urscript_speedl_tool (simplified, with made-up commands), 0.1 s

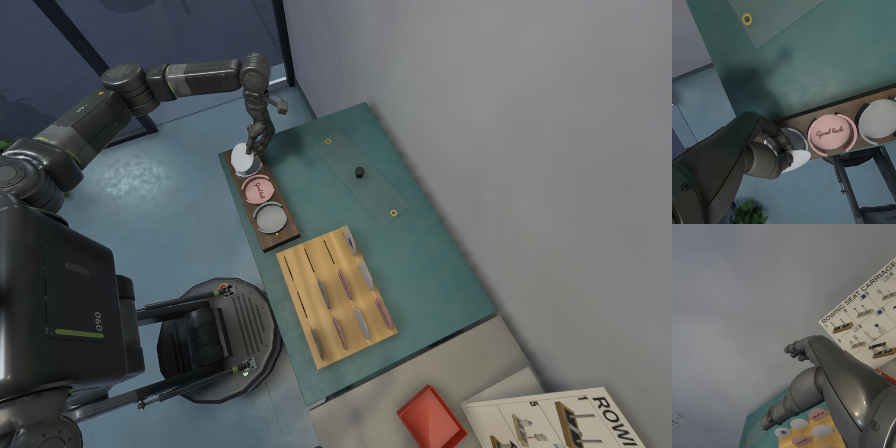R 35 413 -116, 4 14 99, 100 0 -4, 96, tips 15 -12 123, 21 106 124, 4 106 125, -13 107 122, -28 104 102. L -255 733 534, -57 58 -58, -41 -81 -41, 0, tips 15 -41 124, 23 -53 125, 6 -53 125, -10 -43 56, -22 -41 51. Base. Camera 840, -1 92 38, 100 1 0

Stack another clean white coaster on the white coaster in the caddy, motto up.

right: speedl(in_tool([0.001, -0.001, 0.004, 0.00, 0.00, 0.00]), a=5)
right: rq_move(0)
right: set_thumb([0.000, 0.000, 0.000])
right: set_index([0.000, 0.000, 0.000])
right: set_middle([0.000, 0.000, 0.000])
right: set_ring([0.000, 0.000, 0.000])
right: set_little([0.000, 0.000, 0.000])
left: speedl(in_tool([-0.011, -0.007, -0.001, 0.00, 0.00, 0.00]), a=5)
left: rq_move(255)
left: set_thumb([0.000, 0.000, 0.000])
left: set_index([0.000, 0.000, 0.000])
left: set_middle([0.000, 0.000, 0.000])
left: set_ring([0.000, 0.000, 0.000])
left: set_little([0.000, 0.000, 0.000])
set_base([0.000, 0.000, 0.00])
